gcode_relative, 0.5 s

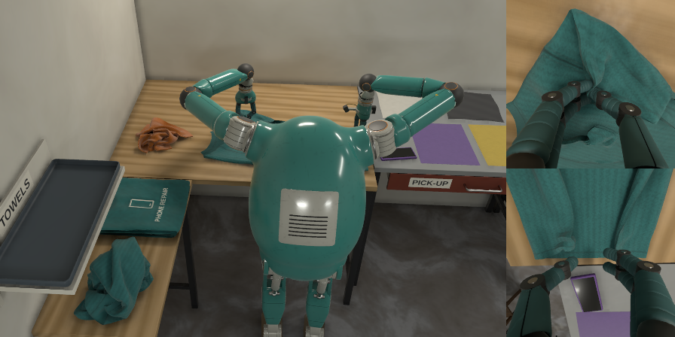R 393 -221 892, -1 1 -100, 100 4 -1, 36, tips 0 -27 146, 12 26 147, -12 26 146. L 556 267 832, 0 1 -100, 17 -99 -1, 0, tips 0 6 146, 12 -5 148, -12 -5 148. Base. Camera -1319 87 2074, 77 6 -63, 8 -100 0

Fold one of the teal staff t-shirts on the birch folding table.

T1 G91 G1 X0.0 Y0.0 Z0.0 A0.0 B0.0 C0.0 S36.5
T2 G91 G1 X-6.9 Y1.4 Z21.2
